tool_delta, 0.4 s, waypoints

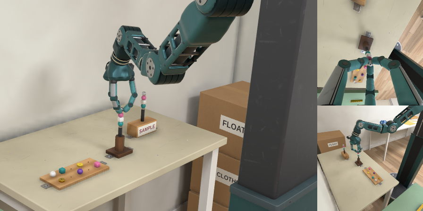R -84 581 1611, 11 98 -14, 61 -18 -77, 11, tips 0 -14 152, 12 7 152, -12 7 152. Base. Camera 740, 2 33 94, 100 -7 0

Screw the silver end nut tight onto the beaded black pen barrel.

R500500500500508455505t500499500i502501500m498501500 B500500500
